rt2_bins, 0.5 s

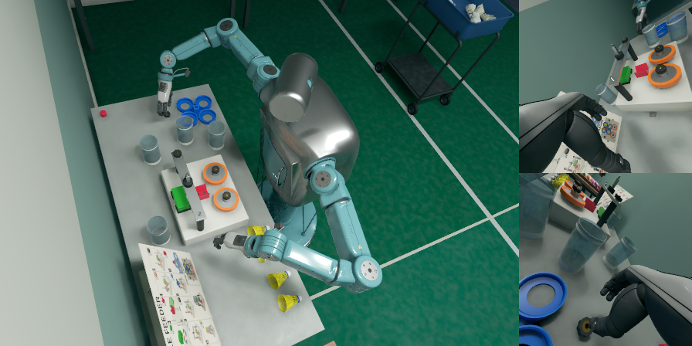R 455 -467 73, -1 1 -100, 60 80 0, 42, tips 15 18 124, 22 75 125, 4 76 125. L 443 297 222, 0 0 -100, -71 70 0, 85, tips 15 3 125, 21 -97 126, 4 -96 125. Base. Camera 657 614 1330, -31 -42 -85, -91 40 13

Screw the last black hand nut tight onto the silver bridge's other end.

0 126 116 112 127 126 145 142 128 128 128 128 128 128 128 128 128 128 128 128 128 128 128 30 128 128 128 128 128 128 128 128 128 128 128 128
